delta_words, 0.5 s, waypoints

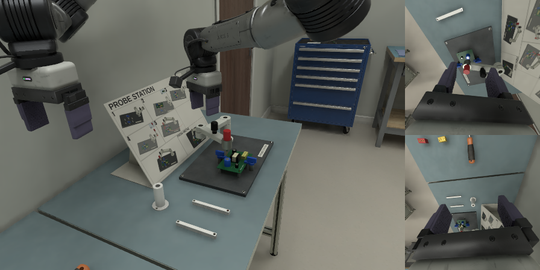R -256 177 421, 0 100 0, -93 0 37, 94. L -5 263 712, 0 100 0, -60 0 80, 60. Base. Camera 523, -2 44 90, 100 4 0

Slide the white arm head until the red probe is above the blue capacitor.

done
